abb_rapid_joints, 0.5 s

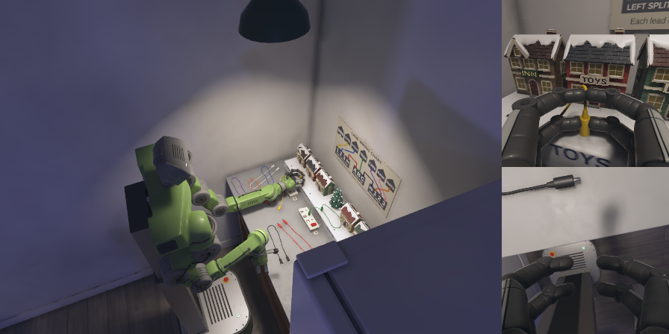R joints -5 -58 71 100 118 150 -136, 306 -177 50, 0 0 -100, -18 -98 0, 25, tips 18 -21 131, 18 20 130, -18 21 130, -18 -21 130. L joints 0 18 -1 73 94 17 -13, 758 262 91, 97 25 -5, 25 -97 -1, 0, tips 19 6 131, 18 -6 131, -18 -11 129, -18 11 129. Torso joints 690. Base. Camera 80 -911 1532, 20 67 -71, 93 -35 -7
T_ROB_R: MoveAbsJ [-5.1,-57.5,71.4,99.8,118.2,150.0,-136.4], vmax, fine, tool0;
T_ROB_R: g_MoveTo 24.8;
T_ROB_R: Set_thumb [18.3,-20.5,130.8];
T_ROB_R: Set_index [18.4,20.3,130.0];
T_ROB_R: Set_middle [-18.4,20.7,130.4];
T_ROB_R: Set_ring [-18.4,-20.8,130.1];
T_ROB_L: MoveAbsJ [0.2,17.5,-1.2,72.6,94.4,16.7,-12.8], vmax, fine, tool0;
T_ROB_L: g_MoveTo 0.0;
T_ROB_L: Set_thumb [19.3,6.1,130.7];
T_ROB_L: Set_index [18.4,-6.5,131.0];
T_ROB_L: Set_middle [-18.4,-10.8,128.8];
T_ROB_L: Set_ring [-18.4,10.6,128.7];
Set_torso [690.1];
Set_base [0.0,0.0,0.0];

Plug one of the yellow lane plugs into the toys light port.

T_ROB_R: MoveAbsJ [-5.2,-57.3,72.0,99.0,117.9,150.4,-136.6], vmax, fine, tool0;
T_ROB_R: Set_index [18.4,20.3,130.1];
T_ROB_R: Set_ring [-18.4,-21.1,129.9];
T_ROB_L: MoveAbsJ [0.3,16.6,1.0,70.3,102.5,17.0,-20.3], vmax, fine, tool0;
T_ROB_L: Set_thumb [18.8,-13.3,114.4];
T_ROB_L: Set_index [18.4,21.9,105.4];
T_ROB_L: Set_middle [-18.4,15.6,108.7];
T_ROB_L: Set_ring [-18.4,-15.5,109.7];
Set_torso [688.9];
Set_base [0.0,0.2,0.0];
